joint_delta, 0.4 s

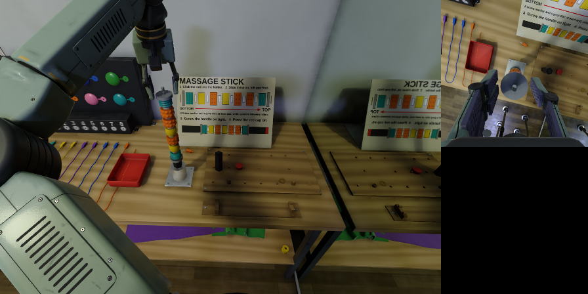R joints -73 111 68 81 82 103 143, 732 278 361, 23 12 -97, 40 -92 -1, 52. Torso joints 616. Base. Head 11 42. Camera 238 17 623, 73 15 -67, 20 -98 0

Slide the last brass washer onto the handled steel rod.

R438495455618469518414500 B500500500 E500500
